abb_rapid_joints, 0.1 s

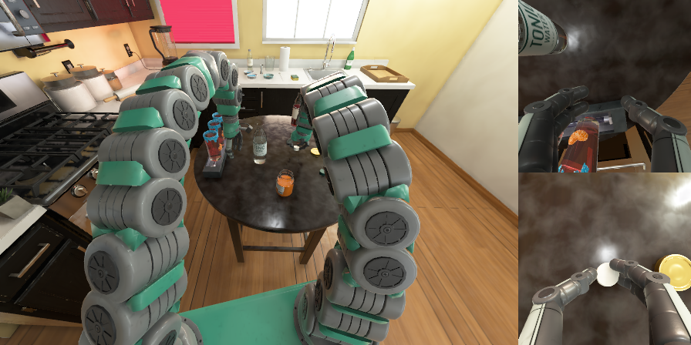R joints 26 10 -13 22 37 12 69, 733 -361 48, 45 -8 -89, -19 -98 0, 20, tips 0 -18 145, 12 15 147, -12 24 146. L joints -35 13 8 12 -12 31 -3, 639 -32 133, 0 0 -100, -89 45 0, 43, tips 0 31 146, 12 -29 147, -12 -29 147. Camera 30 -17 590, 70 -14 -70, -20 -98 0
T_ROB_R: MoveAbsJ [25.7,9.7,-13.4,22.0,37.1,12.2,68.8], vmax, fine, tool0;
T_ROB_R: g_MoveTo 20.2;
T_ROB_R: Set_thumb [0.0,-18.2,144.7];
T_ROB_R: Set_index [11.5,14.5,146.7];
T_ROB_R: Set_middle [-11.5,23.7,146.1];
T_ROB_L: MoveAbsJ [-34.7,12.8,7.9,11.9,-12.4,31.0,-2.7], vmax, fine, tool0;
T_ROB_L: g_MoveTo 42.6;
T_ROB_L: Set_thumb [0.0,30.8,145.6];
T_ROB_L: Set_index [11.5,-28.9,146.6];
T_ROB_L: Set_middle [-11.5,-28.9,146.6];

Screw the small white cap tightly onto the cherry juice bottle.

T_ROB_R: MoveAbsJ [18.9,7.8,-11.7,25.0,38.6,11.0,64.9], vmax, fine, tool0;
T_ROB_R: g_MoveTo 5.3;
T_ROB_R: Set_thumb [0.0,-9.9,142.0];
T_ROB_R: Set_index [11.5,5.8,143.5];
T_ROB_R: Set_middle [-11.5,15.7,144.1];
T_ROB_L: MoveAbsJ [-34.7,12.8,7.9,11.9,-12.4,30.9,-2.6], vmax, fine, tool0;
T_ROB_L: g_MoveTo 43.1;
T_ROB_L: Set_thumb [0.0,31.0,145.1];
T_ROB_L: Set_index [11.5,-30.0,146.2];
T_ROB_L: Set_middle [-11.5,-30.0,146.2];
